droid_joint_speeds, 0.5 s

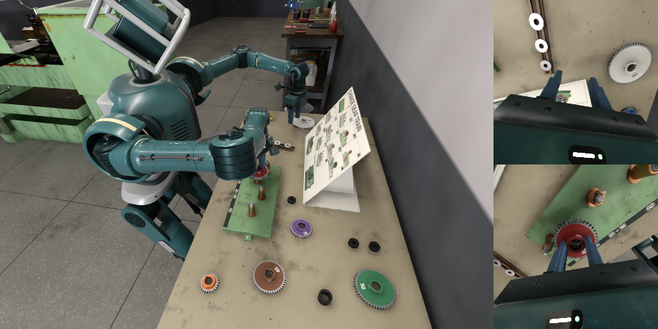R joints 102 9 -106 106 -81 73 124, 351 29 86, -1 0 -100, -51 -86 0, 33. L joints 92 66 -92 98 -89 89 5, 461 360 112, 1 0 -100, 46 89 0, 50. Torso joints 392. Base. Camera 464 -624 687, -17 73 -66, 98 20 -3

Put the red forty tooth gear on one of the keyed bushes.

[-0.13, -0.03, -0.13, -0.02, -0.18, -0.12, 0.06, 1.00, 0.00, 0.00, 0.00, 0.00, 0.00, 0.00, 0.00, 0.54, 0.000, 0.000, 0.000, 0.000]
